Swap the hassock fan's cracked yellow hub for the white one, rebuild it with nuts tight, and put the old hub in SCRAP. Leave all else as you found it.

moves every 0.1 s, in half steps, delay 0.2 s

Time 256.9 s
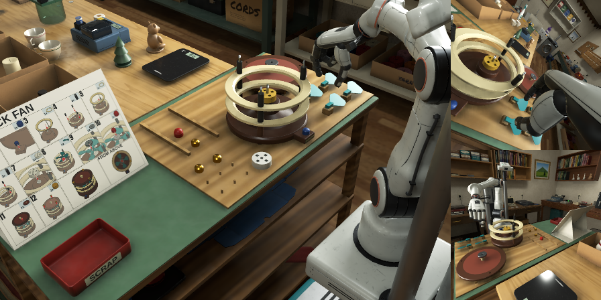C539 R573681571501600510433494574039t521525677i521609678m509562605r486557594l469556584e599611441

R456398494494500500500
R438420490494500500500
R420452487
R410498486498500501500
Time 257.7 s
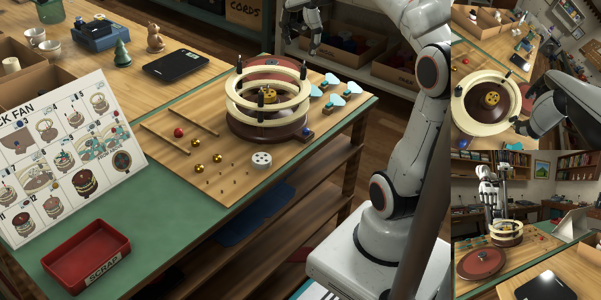C539 R545660566502600503434499575045t521521677i521612678m509562605r486557594l469556584e602610447

R450548492499500504500
R469534493
R483518495
R494508498
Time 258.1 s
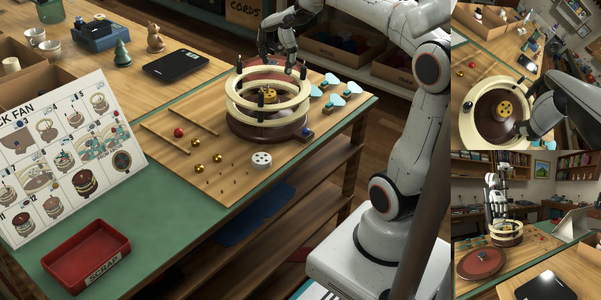C539 R531672564501600500433501575045t521521677i521612678m509562605r486557594l469556584e602610450

R498502499
hold
hold
R502500501
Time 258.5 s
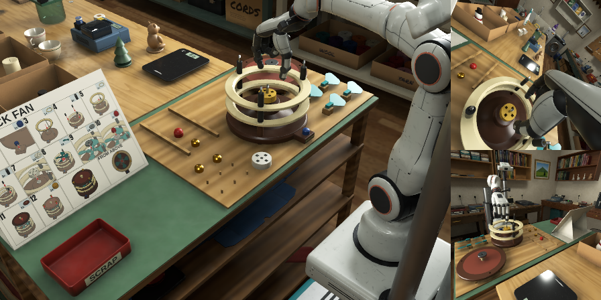C539 R529674564500600501433500575045t521521677i521612678m509562605r486557594l469556584e602610450

hold
hold
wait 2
R496514493
R491532487501500502500
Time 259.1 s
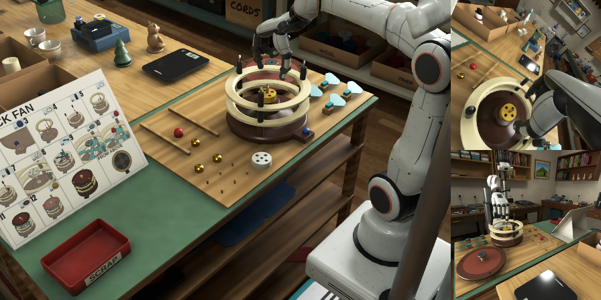C539 R529674564500600501433500575045t521521677i521612678m509562605r486557594l469556584e602610450

R489546486
R491552487503500503500
R495552490
R497544495
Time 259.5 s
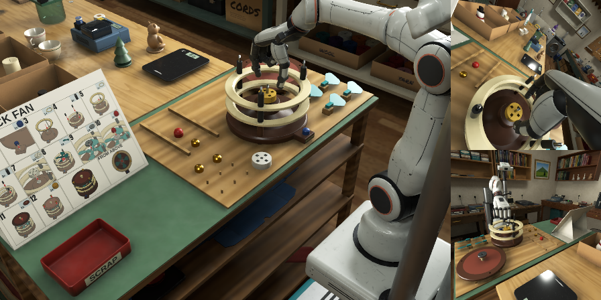C539 R527684561499600502433498575045t521521677i521612678m509562605r486557594l469556584e603610448

R501536498
R502528501
R502518501
R500508500
